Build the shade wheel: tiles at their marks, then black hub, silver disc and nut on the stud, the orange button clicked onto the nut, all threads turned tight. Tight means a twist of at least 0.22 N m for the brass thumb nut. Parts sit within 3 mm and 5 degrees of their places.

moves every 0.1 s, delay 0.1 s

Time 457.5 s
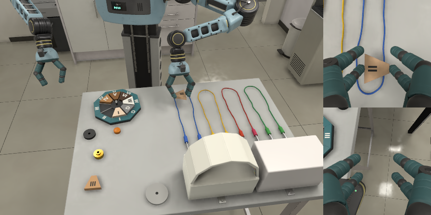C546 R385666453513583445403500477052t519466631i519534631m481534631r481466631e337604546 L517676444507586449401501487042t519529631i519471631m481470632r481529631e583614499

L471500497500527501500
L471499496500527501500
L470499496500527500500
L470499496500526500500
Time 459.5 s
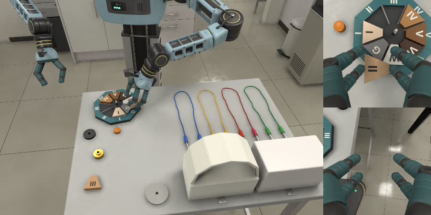C546 R385666453513583445403500477052t519466631i519534631m481534631r481466631e337604546 L467677436450586488476500597042t519529631i519471631m481471631r481529631e564617476

L470499495500527501500
L470499495499527500500
L470499495499526500500m500507499
L469499496499526500500
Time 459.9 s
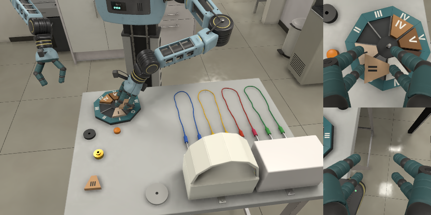C546 R385666453513583445403500477052t519466631i519534631m481534631r481466631e337604546 L457677435449586503506500600042t519529631i519471631m481471632r481529631e554619470

L469500496500526501500
L469500496500526501500m500507498
L471501495500525500500
L474502496499523500500
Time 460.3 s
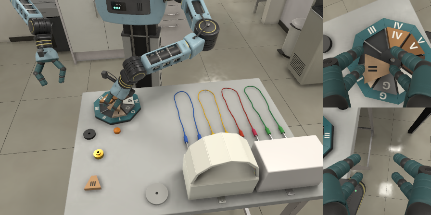C546 R385666453513583445403500477052t519466631i519534631m481534631r481466631e337604546 L447677433451586518534500594042t519529631i519471631m481471631r481529631e540621465

L481506498499516500500
L489509500
L496508501
L500505501
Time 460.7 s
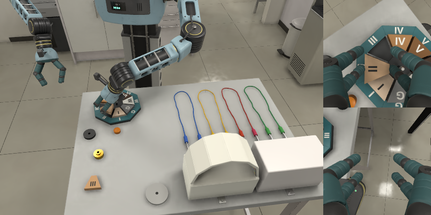C546 R385666453513583445403500477052t519466631i519534631m481534631r481466631e337604546 L441679432455586526550500587042t519529631i519471631m481471631r481529631e528622463

hold
Lr500493498
hold
hold
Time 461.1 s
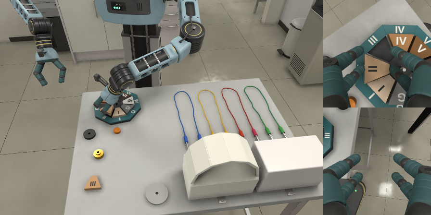C546 R385666453513583445403500477052t519466631i519534631m481534631r481466631e337604546 L441680432455586526550500587042t519529631i519471631m481471631r481529631e527622463

hold
L502499501
L503499501
L503499501500501500500r500492499
Lm500507499
